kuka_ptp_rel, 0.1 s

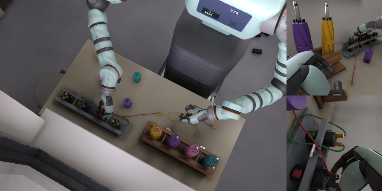R joints 43 57 -57 96 24 -40 21, 588 -259 86, 57 -36 -74, 60 80 7, 0, tips 14 30 90, 16 46 92, 5 38 53. L joints 15 26 -24 115 68 -68 55, 409 45 110, -18 -68 -71, -97 26 0, 8, tips 15 -25 90, 15 -54 91, 5 -36 62. Torso joints 266. Base. Camera 754 12 1312, -26 -12 -96, -48 88 2

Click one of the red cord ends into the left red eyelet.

R: PTP_REL {A1 -0.02, A2 -0.05, A3 -0.03, A4 -0.22, A5 -0.07, A6 0.23, A7 -0.07}
L: PTP_REL {A1 0.06, A2 -0.03, A3 -0.02, A4 -0.06, A5 -0.02, A6 -0.02, A7 0.02}
L: GRIP(8.6)
